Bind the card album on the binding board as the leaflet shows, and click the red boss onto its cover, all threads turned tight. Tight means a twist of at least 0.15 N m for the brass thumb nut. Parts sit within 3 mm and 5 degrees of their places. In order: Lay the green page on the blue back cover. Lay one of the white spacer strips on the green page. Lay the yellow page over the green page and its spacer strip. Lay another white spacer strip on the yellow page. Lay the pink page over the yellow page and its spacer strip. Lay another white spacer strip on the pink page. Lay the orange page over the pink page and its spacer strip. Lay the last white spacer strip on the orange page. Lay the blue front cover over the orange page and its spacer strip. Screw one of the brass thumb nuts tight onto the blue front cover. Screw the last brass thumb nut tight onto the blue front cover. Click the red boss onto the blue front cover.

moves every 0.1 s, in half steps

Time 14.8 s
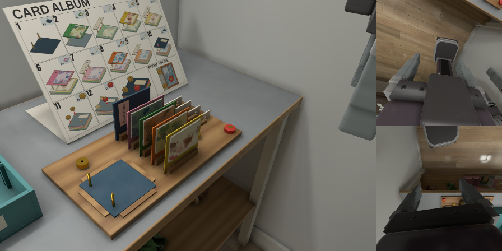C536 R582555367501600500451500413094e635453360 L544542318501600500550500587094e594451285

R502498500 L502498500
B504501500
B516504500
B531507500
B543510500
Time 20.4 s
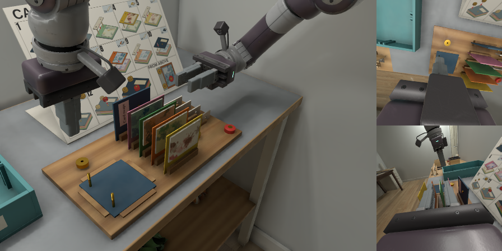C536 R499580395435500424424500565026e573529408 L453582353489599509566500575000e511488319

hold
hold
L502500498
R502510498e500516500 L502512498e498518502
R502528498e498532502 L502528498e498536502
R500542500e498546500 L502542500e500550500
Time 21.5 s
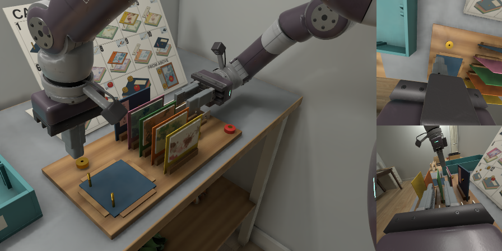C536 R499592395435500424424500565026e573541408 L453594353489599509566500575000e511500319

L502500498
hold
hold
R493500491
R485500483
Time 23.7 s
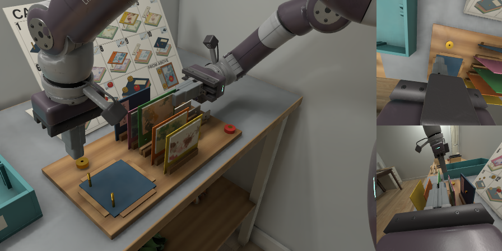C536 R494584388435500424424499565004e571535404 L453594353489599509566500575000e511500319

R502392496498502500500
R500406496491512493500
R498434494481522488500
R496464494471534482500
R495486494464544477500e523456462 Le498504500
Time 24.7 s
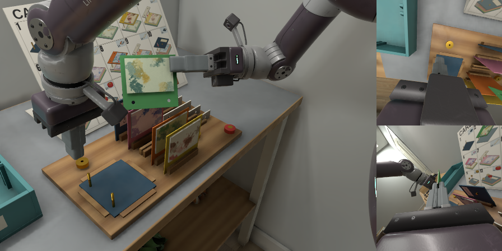C536 R492566385403497476479557579004e579507385 L453594352489599509566500575000e512501318

R499516486448546492500
R500518478448546498500
R498520472450546504500
R499524466449544510500
R499526460449544512500
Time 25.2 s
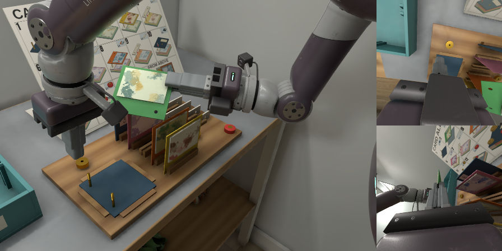C536 R491572379402497520507588547004e575510367 L453594352489599509566500575000e512501318

R498526452451542514500
R501528442455540514500
R502532422463538515500
R504536404469534514500
R502548406475528512500
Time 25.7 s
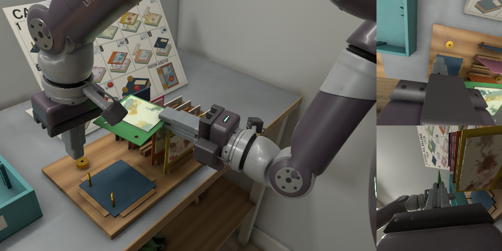C536 R491581360416499555504600508004e570521343 L453594352489599509566500575000e512501318

R494562423483522509500
R478576454490514503500
R467580481494506500500
R468556501498502498500
R477528510
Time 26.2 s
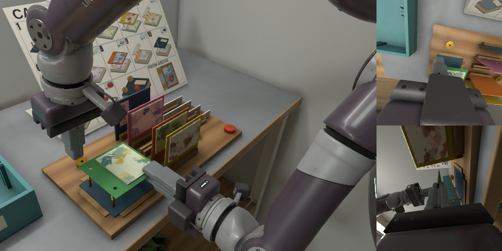C536 R485599349424501565501600499004e564543333 L453594352489599509566500575000e512501318

R489508509
hold
hold
hold
hold
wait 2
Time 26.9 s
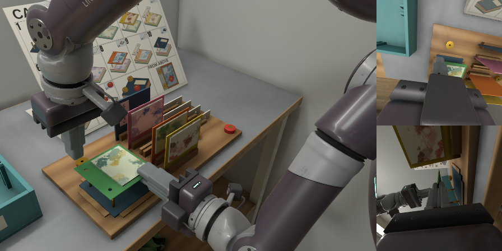C536 R483600350424501565501600499004e563544333 L453594352489599509566500575000e512501318

R502498502
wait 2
R504496502
hold
R504500502
R505508506
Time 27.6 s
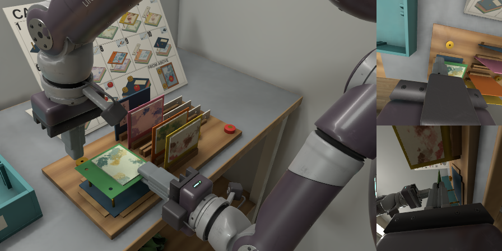C536 R484601350424501565501600499004e563544334 L453594352489599509566500575000e512501318

R505508508
R504504504
hold
hold
hold
R500498500500498500500
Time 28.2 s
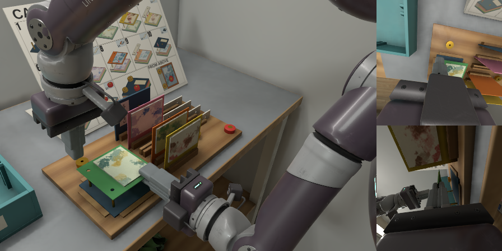C536 R484602351424501565501600499004e563545334 L453594352489599509566500575000e512501318

R500500500
R502502500
R502502500
R502502500
R502504500
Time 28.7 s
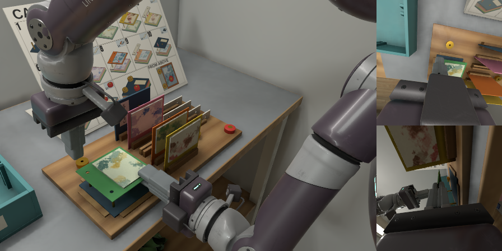C536 R484603351423501564501600499004e563546334 L453594352489599509566500575000e512501318

R502508502500500496500
R502510502501500492500
R502514500501498490500
R502512500503498490500
R502510500503500490500
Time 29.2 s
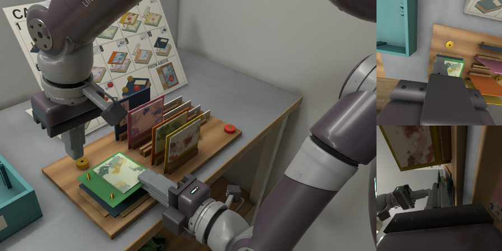C536 R484606351423505564507600501004e562546334 L453594352489599509566500575000e512501318

R502512500501500490500
R502512502
hold
hold
hold
R502500502498500496500
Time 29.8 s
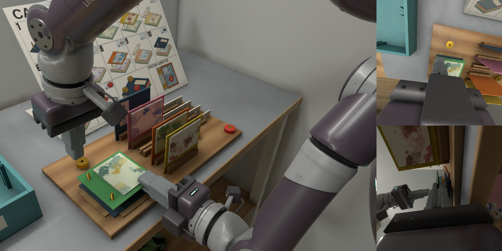C536 R484607351423505564508600502005e562547334 L453594352489599509566500575000e512502318

R502494502498500500500
R504484502497500508500
R504476500497502514500
R504476500
R502484500
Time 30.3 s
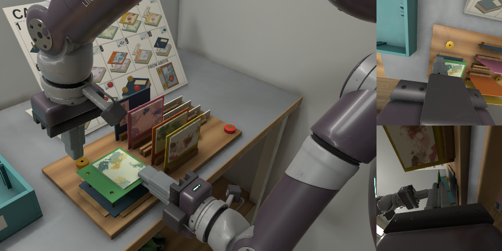C536 R484603351423502564502600499004e563546334 L453594352489599509566500575000e512501318

R502490500500500502500
R502494502
hold
hold
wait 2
R504498498
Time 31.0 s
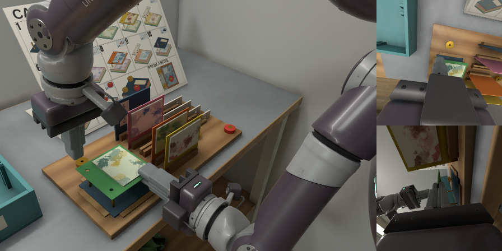C536 R484602351423501564501600499004e563545334 L453594352489599509566500575000e512501318

R504500498
R504502500
R504502500
R502504500
R502506500
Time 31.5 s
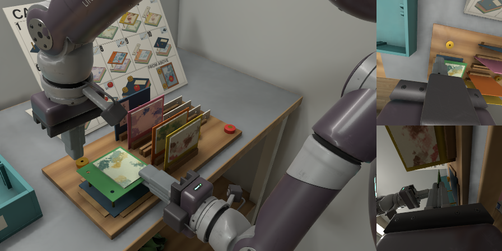C536 R484603351423501564501600499004e563546334 L453594352489599509566500575000e512501318

R502508502500500496500
R502510502501498492500
R502510500501498490500
R502510500503500490500
R502510500503500490500
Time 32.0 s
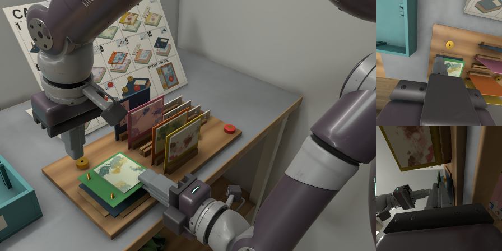C536 R484606351423506564508600501004e562546334 L453594352489599509566500575000e512501318

R502510500501500492500
R502506500500500496500
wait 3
R502498502500500500510
R502498500500500500506
hold
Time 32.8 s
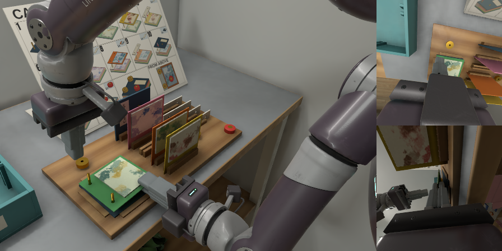C536 R484608351424508564512599501004e562546334 L453594352489599509566500575000e512501318

R504498500
hold
hold
hold
R504498498
R511496493
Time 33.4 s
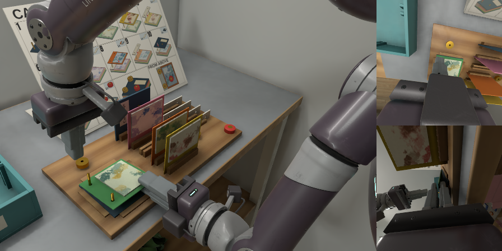C536 R484608351424508564512599501010e562546333 L453594352489599509566500575000e512501318

R521492486
R533474485504494500513
R541446489512486501500
R544422504520476498500
R543412515531466494500
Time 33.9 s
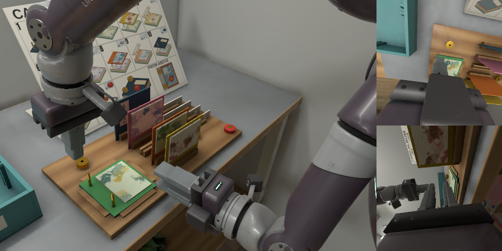C536 R492598348417504556512599511023e568534333 L453594352489599509566500575000e512501318

R544416528539460491500e538414555 Le498504500
R543428536545456490500
R542444546549454490500
R544460556549452494500
R547472562546450496500
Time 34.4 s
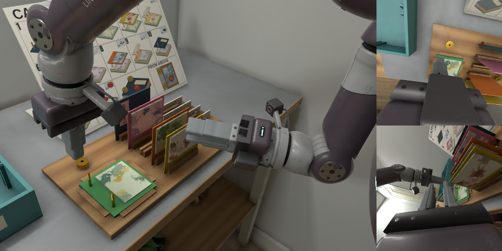C536 R503581358402498517508585552023e575515353 L453594352489599509566500575000e512502318

R549482568546450496500e487470631 Le500502500
R548494576548450498500
R545508588548452498500
R546520598548454500500
R546524604550454500500
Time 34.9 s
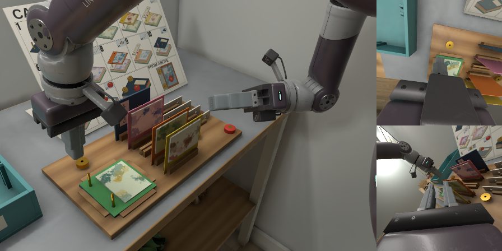C536 R515581379404504473479556580023e579510391 L453594352489599509566500575000e512502318

R542532606550454500500
R534538605550452502500
R520546602550452506500
R508554601548452508500
R501560586541456509500
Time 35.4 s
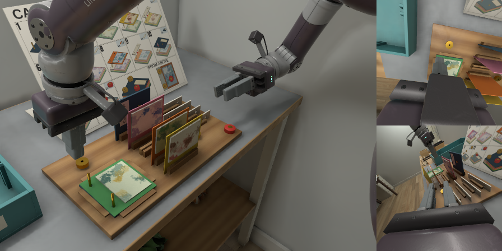C536 R521591406424519438441518578023e585520415 L453594353489599509566500575000e512502318

R499564564533464509500
R497558536523474508500
R495544516513484507500
R496526502
R498512498504498500500
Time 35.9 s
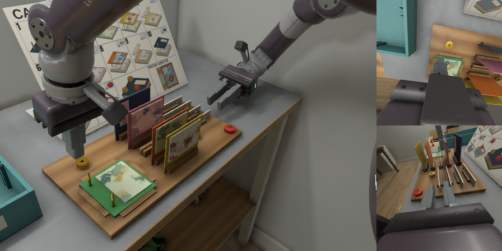C536 R520605415437525426424500565023e581535423 L453594353489599509566500575000e512502318

R500502498502500500500
hold
R502498500
R498504496
R491512485
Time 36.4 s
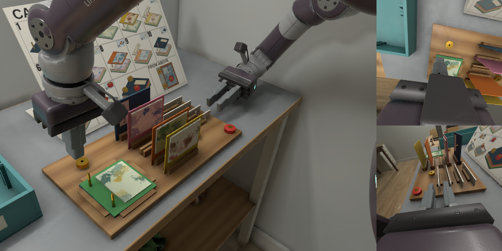C536 R520606415437526427424500565023e581536423 L454594353489599509566500575000e512502318

R486516479
R484512479
R489506483
hold
hold
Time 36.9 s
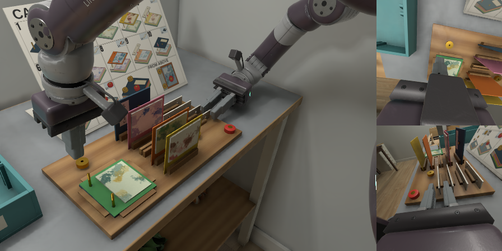C536 R517609411437526427424500565023e578538421 L453594353489599509566500575000e512502318

hold
R500498500500500500478
hold
hold
hold
